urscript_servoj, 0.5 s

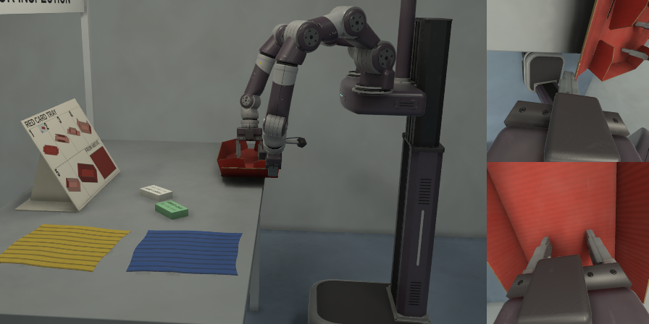R joints -15 69 13 78 -140 -22 63, 477 -21 18, -2 25 -97, 100 8 0, 70. L joints 34 48 44 77 50 41 -76, 371 262 57, 5 -58 -82, 6 -81 58, 0. Torso joints 789. Base. Camera 266 2084 580, 11 -96 -26, -99 -11 1
servoj([-0.2582, 1.2062, 0.2285, 1.3544, -2.4444, -0.3914, 1.0998]) # right
rq_move(66) # right
servoj([0.5906, 0.8325, 0.7735, 1.3455, 0.8742, 0.7238, -1.3310]) # left
rq_move(255) # left
set_torso([0.789])
set_base([0.000, 0.000, 0.0000])

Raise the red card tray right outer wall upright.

servoj([-0.2578, 1.2280, 0.2321, 1.3352, -2.4302, -0.3922, 1.0863]) # right
rq_move(65) # right
servoj([0.4599, 0.6429, 0.7943, 1.4846, 0.9554, 0.7277, -1.2694]) # left
set_base([0.000, 0.000, 0.0001])
